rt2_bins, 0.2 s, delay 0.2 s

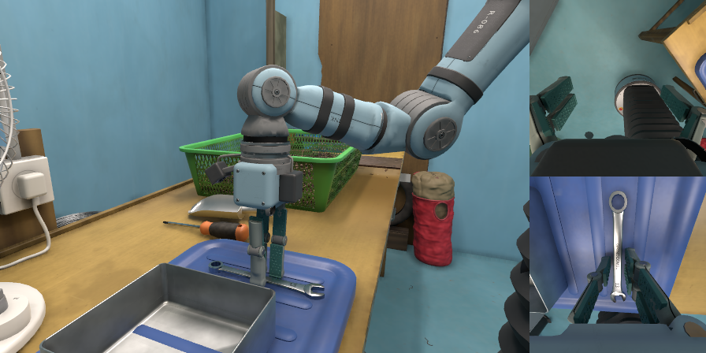R 429 -297 40, 4 5 -100, -71 -71 -6, 21. L 552 212 200, 0 0 -100, 0 -100 0, 120. Camera 571 84 269, -34 -91 -24, -93 36 -1

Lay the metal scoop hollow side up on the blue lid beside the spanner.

0 128 126 139 129 126 130 129 128 128 128 128 128 128 0
